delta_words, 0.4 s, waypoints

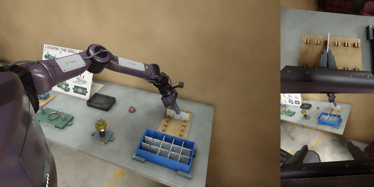R 111 418 48, -4 57 82, 100 0 5, 110. L 206 669 766, 50 84 -20, -38 0 -93, 1. Base. Camera 735, 0 58 81, 100 0 0

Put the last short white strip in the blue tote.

R right 0 L left 6 up 59 near 8 ccw 6 close 1 B500500500
